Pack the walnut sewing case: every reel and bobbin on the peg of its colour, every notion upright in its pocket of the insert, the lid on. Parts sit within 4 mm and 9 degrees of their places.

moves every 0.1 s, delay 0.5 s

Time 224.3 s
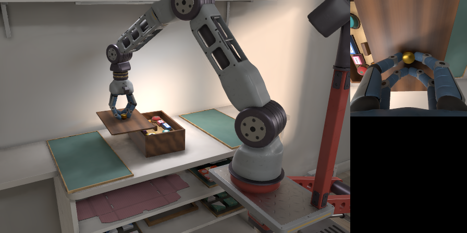C521 R453611559499600500410500457020t518482647i518518647m482506643r482494642e518499512

R506503500
R503501501
R502500500
R501500500
hold
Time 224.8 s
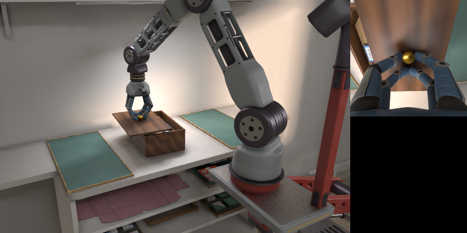C521 R464614560500600500409499459020t518482647i518518647m482506643r482494643e524495511

hold
hold
hold
R504499505
R510500510
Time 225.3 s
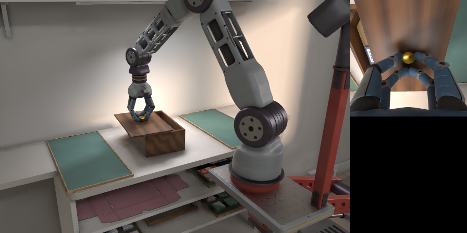C521 R465614560500600500409500459020t518482647i518518647m482506643r482494643e525495511

R516500517
R519500520
R520501522500500499500
R518501519
R513502514
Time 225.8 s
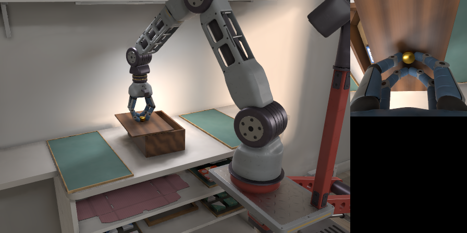C521 R467614562500600500409500459020t518482647i518518647m482506643r482494643e525495512

R508503508
R503505504
R501505501
R500504500
R500503500
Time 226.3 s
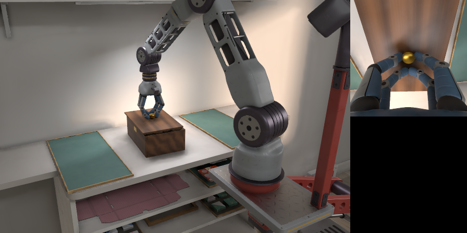C521 R476615572500600499409500459020t518482647i518518647m482506643r482494643e528496517

R500502500
hold
hold
hold
hold
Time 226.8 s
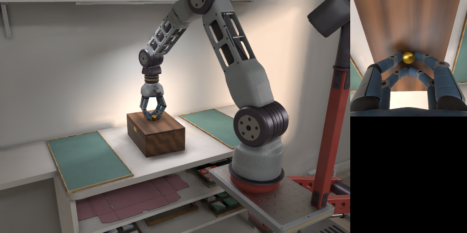C521 R476618573501600500409500459020t518482647i518518647m482506643r482494643e528497518

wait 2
R500501500t500506498i500491497m500498499r500502499
Rt501500500i500499500m500499500r500501500
Rt500499500i500501500m500501500r500499500
hold
Rt500499500i500501500m500501500r500499500
Ri500501500m500501500r500499500
Rt500495499i500505500m500505500r500494500
Rt500494499i500507500m500512502r500488502
Ri500508500m500513503r500487503
Rt500499500m500511503r500490503
Rt500502500i500505500m500507502r500494502
hold
Ri500502501r500498501
Rm500502501
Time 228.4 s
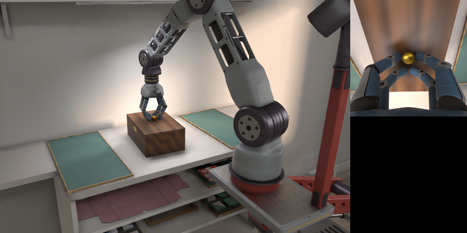C521 R477618573501600499409500459032t519475646i518523646m482514644r482485644e528497519

Ri500500501m500502501
R500497500t500495500i500505500m500506500r500493500
R500491500t500492501i500509500m500511500r500489500
R500483500t500491501i500507500
R500475500t500495500i500502500m500506500r500495500
R500470500
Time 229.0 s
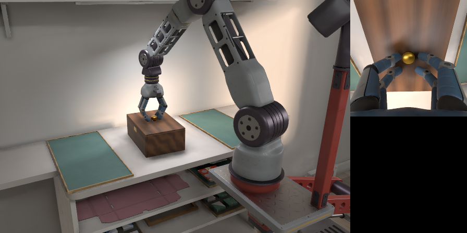C521 R477618573501600499409500459036t519476646i518528647m482523647r482477647e528497519

R500469500i500498500
R500474500
R500481500
R500489500
R500495500
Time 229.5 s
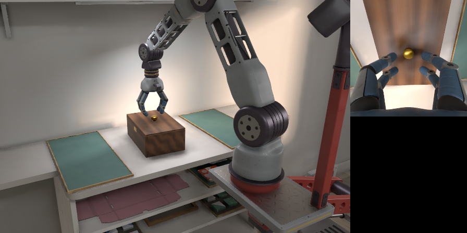C521 R477607573501600500409500459051t519467646i518534647m482533647r482467647e531494515

hold
hold
hold
hold
hold
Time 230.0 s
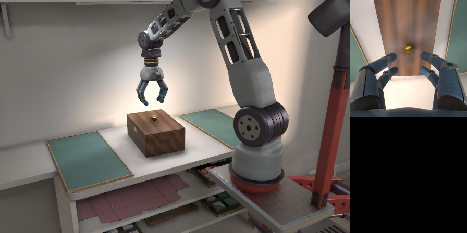C521 R477600573501600499409500459050t519467646i518533647m482533647r482467647e534492512

hold
hold
hold
hold
hold
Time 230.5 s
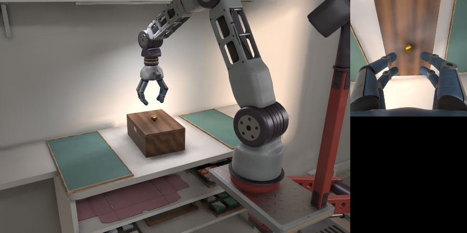C521 R477600573501600499409500459050t519467646i518533647m482533647r482467647e534492512

hold
hold
hold
hold
hold
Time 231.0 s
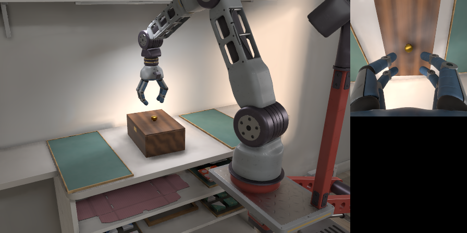C521 R477600573501600499409500459050t519467646i518533647m482533647r482467647e534492512

done
